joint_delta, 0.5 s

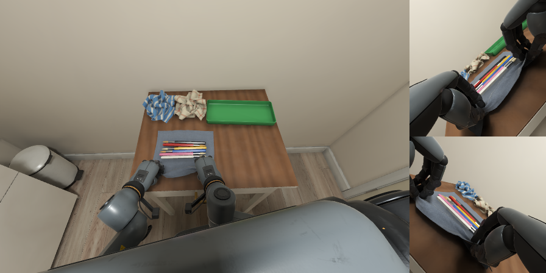R joints -12 36 -63 122 -51 -64 79, 364 -57 833, 35 0 -94, 94 4 35, 0, tips 17 41 122, 24 57 124, 6 57 124, -13 53 121. L joints -26 38 -40 128 -22 -32 37, 384 103 832, 31 -13 -94, -85 40 -33, 0, tips 17 -42 122, 24 -56 125, 6 -54 123, -13 -50 121. Torso joints 696. Base. Head -13 56. Camera 119 -16 1438, 54 -12 -83, -22 -98 0

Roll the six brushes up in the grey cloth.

R500499501492499505505500t500501500i500499500m500500500r500500500 L498495501490497508500501t502491497i499508497m500500499r500500500 B500500500
